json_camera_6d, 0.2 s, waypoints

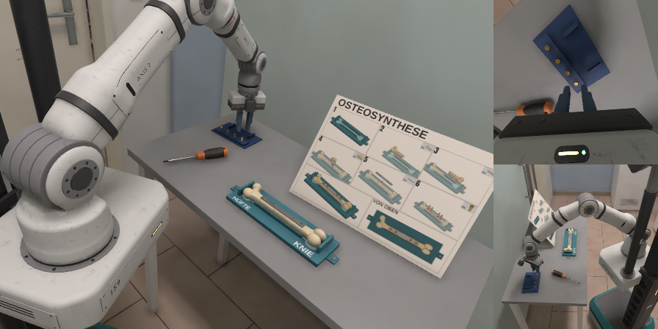R -12 -125 1136, -13 82 55, 94 -8 33, 21. Base. Camera 596, 12 -82 -56
{"arm": {"position": [-0.012, -0.125, 1.136], "rotation": [-0.315, -0.562, 0.765, 0.941, -0.078, 0.330], "gripper": 0.021}, "base": [0.000, 0.000, 0.000]}

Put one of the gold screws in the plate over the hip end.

{"arm": {"position": [-0.013, -0.109, 1.146], "rotation": [-0.317, -0.566, 0.761, 0.940, -0.080, 0.331], "gripper": 0.021}, "base": [-0.001, 0.000, -0.001]}
